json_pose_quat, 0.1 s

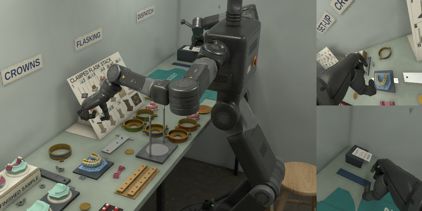R 405 -687 137, 29 -5 -96, -5 -100 3, 28, tips 16 18 106, 16 77 108, 6 44 74, -10 40 66, -22 39 59. L 372 482 194, 0 0 -100, -90 -43 0, 28, tips 16 -17 107, 16 -77 107, 7 -43 74, -10 -40 66, -21 -39 60. Base. Camera -445 1680 944, 38 -82 -43, -91 -42 0
{"right": {"position": [0.405, -0.687, 0.137], "rotation": [0.020, 0.988, -0.023, 0.148], "gripper": 0.028, "thumb": [0.016, 0.018, 0.106], "index": [0.016, 0.077, 0.108], "middle": [0.006, 0.044, 0.074], "ring": [-0.010, 0.040, 0.066], "little": [-0.022, 0.039, 0.059]}, "left": {"position": [0.372, 0.482, 0.194], "rotation": [0.001, -0.845, 0.535, 0.001], "gripper": 0.028, "thumb": [0.016, -0.017, 0.107], "index": [0.016, -0.077, 0.107], "middle": [0.007, -0.043, 0.074], "ring": [-0.010, -0.040, 0.066], "little": [-0.021, -0.039, 0.060]}, "base": [0.000, 0.000, 0.000]}

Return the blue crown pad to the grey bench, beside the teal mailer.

{"right": {"position": [0.393, -0.678, 0.140], "rotation": [0.016, 0.989, -0.027, 0.147], "thumb": [0.016, 0.017, 0.106], "middle": [0.006, 0.044, 0.073], "little": [-0.021, 0.039, 0.059]}, "left": {"position": [0.371, 0.482, 0.194], "ring": [-0.010, -0.040, 0.065], "little": [-0.022, -0.039, 0.059]}}
